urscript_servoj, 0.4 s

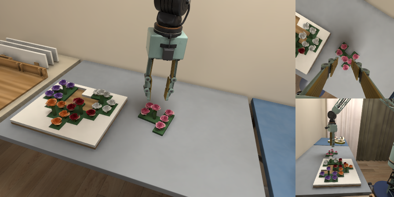R joints 53 51 88 1 41 -37, 557 -695 143, 1 1 -100, -29 -96 -2, 58. Torso joints 193. Base. Camera -2 -369 589, 72 -36 -59, -40 -91 8
servoj([0.9267, 0.8988, 1.5389, 0.0195, 0.7122, -0.6430])
rq_move(170)
set_torso([0.193])
set_base([0.000, 0.000, 0.0000])

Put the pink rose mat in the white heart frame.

servoj([0.9209, 0.9087, 1.5468, -0.0023, 0.6884, -0.6211])
